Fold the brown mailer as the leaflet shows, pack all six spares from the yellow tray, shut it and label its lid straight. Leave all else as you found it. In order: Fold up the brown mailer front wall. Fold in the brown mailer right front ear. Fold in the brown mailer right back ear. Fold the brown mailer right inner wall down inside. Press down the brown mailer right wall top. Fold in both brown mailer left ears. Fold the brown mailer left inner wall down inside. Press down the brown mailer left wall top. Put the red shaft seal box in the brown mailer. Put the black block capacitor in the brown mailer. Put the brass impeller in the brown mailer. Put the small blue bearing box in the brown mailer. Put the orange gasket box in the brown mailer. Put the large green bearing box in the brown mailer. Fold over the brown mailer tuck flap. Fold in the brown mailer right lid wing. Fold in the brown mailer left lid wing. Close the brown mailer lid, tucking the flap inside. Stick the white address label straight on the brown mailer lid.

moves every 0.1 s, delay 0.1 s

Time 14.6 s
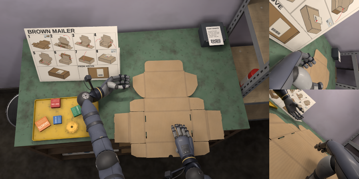C569 R552811305495589546481454587096t516487623i521606624m504606625r487607622l472604602e625804221 L494793372600497504502443418056t515489624i521417625m504418625r488416622l473418611e476772275

R500509500 Ll499497498
Rt499500500 Ll499497498
Ll499497498
Ll499496498
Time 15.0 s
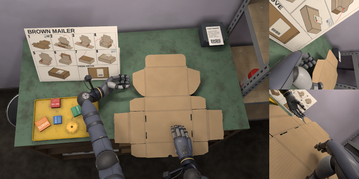C569 R552813305497589546481454587096t515488623i521606624m504606625r487607622l472604602e625804220 L494794372600497504502443418056t515489624i521417625m504418625r488416622l473418611e476772275

Ll499496498
Ll499496498
Rt500501500 L500499499l499497498
Ll499497498
Rt500499499 Ll499497498
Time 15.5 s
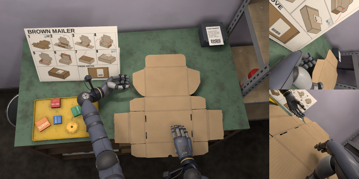C569 R552813305497589546481454587096t515488623i521606624m504606625r487607622l472604602e625804220 L494793371600497505502443418056t515489624i521417625m504418625r488416622l473418611e476773274

Rt499498499 Ll499496498
Rt499496498 Ll499496498
R500501501499500500500 L502502500l499496498
R500504503492500498500e498500514 L508512502497500500500l499496498
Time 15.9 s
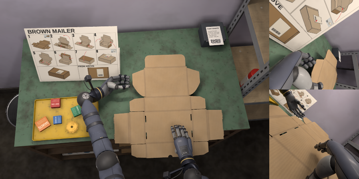C569 R552813305497589546481454587096t515486621i521606624m504606625r487607622l472604602e625804220 L494793371600497504502443418056t515489624i521417625m504418625r488416622l473418611e476773274

R501507505486500497500e498500529 L516522504495500499500l499497498
R501506505487500497500e497499526 L524518505496500499500l499497498
R501504503491500498500e496500515 L529510503498499500500l499497498
R500502501494500499500e497499511 L530501500l499496498
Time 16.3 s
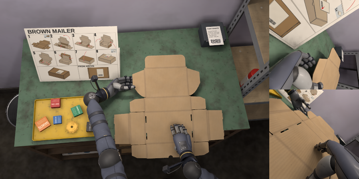C569 R552816306500595530480471594096t515483620i521606624m504606625r487607622l472604602e623804230 L504800373600497505502439421056t515489624i521417625m504418625r488416622l473418611e480773275

R500502501494500499500e500498515 L528499499l499496498
R500498503487500500500e500495529 L517498501l499496498
R500494504480500500500e496493541 L506499501l499496498
R500495505478500499500t501500500e492491541 L501498500l499497498
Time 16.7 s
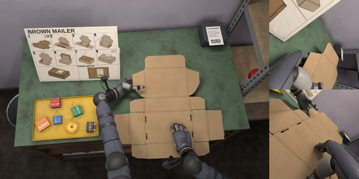C569 R552814306500599512480488597096t514484620i521606624m504607625r487607622l472604602e622802241 L512800373600497506503439421057t515489624i521417625m504418625r488416622l473418611e485777273

R500498504479500499500t501503502m501498501e493490536 L500495498501501501500l499497498
R500500502486499499500e497492523 L500480488507503504500l499497498
Rt500503502 L499465477514505507500i501502500l499496498
R500505499497500500500 L499459467519506511500l499496498e486526468
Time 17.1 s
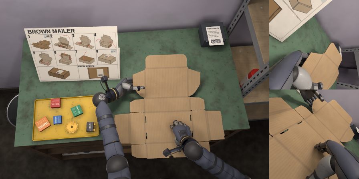C569 R552812307501600495479505598096t515487623i521606624m504607625r487607622l472604602e620798252 L512792368600503502503447415058t515489624i521414625m504418625r488416622l473418611e486782268

L500460460522506514500i500505500l499496498e470523462
Rm500499502 L502467454524507516500l499496498e466520458
L504475449525506517500i500506500l499497498e475518456
R501505499 L504485446524504518500l499497498
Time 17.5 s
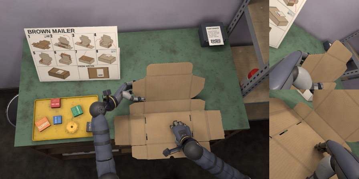C569 R552812307501600495480505598096t515488623i521606624m504606625r487607622l472604602e620799252 L511780351597524499505475403057t515489624i521415625m504418625r488416622l473418611e476790255

L504493444524503518500l499497498
L503503444524502517500l499496498
L502512446524500515500i499503500l499496498
L501521449524499511500l499496497
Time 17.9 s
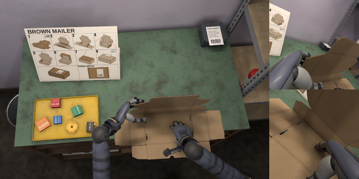C569 R552812307501600494479506598096t515488623i521606624m504606626r487607622l472604602e621799251 L513780325586549512504517402056t515489624i521418625m504417625r488416622l473418611e471799224

L502527454522499507500e519509428
L500510488506500502500l500498498e508503480
Rm500499500 L498484530486501496500i500501500l500499500e489496546
L496478556475502490500i500499500e484489578
